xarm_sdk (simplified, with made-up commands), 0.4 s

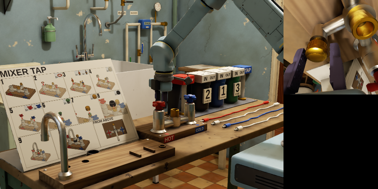R 594 7 75, 0 0 -100, -95 33 -1, 37. Base. Camera -324 1041 399, 69 -69 -20, -71 -71 0
arm.set_servo_cartesian([593.8, 6.8, 75.0, -179.7, 0.0, -109.1])
arm.set_gripper_position(436)
base.move(0.0, 0.0, 0.0)

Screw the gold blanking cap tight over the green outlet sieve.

arm.set_servo_cartesian([595.6, -9.8, 74.2, -179.8, -0.2, -57.7])
base.move(0.0, -0.1, 0.0)
